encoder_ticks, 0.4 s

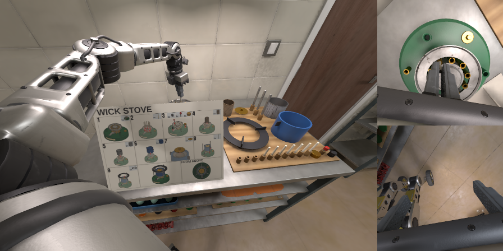R joints 139 103 -116 134 -81 113 -145, 250 -379 213, 0 0 -100, 0 -100 0, 110. L joints 102 44 -113 49 -72 75 -10, 598 413 169, 17 -4 -98, -22 -98 0, 6. Torso joints 458. Base. Head 33 41. Camera 111 46 479, 63 41 -66, 54 -84 0
3624,3222,734,3576,1122,3330,402,110,3213,2546,760,2604,1230,2903,1932,6,458,0,0,2048,2423,2515

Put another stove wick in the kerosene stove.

3624,3222,733,3576,1122,3330,402,110,3179,2549,761,2608,1227,2868,1932,6,458,0,0,2048,2423,2515
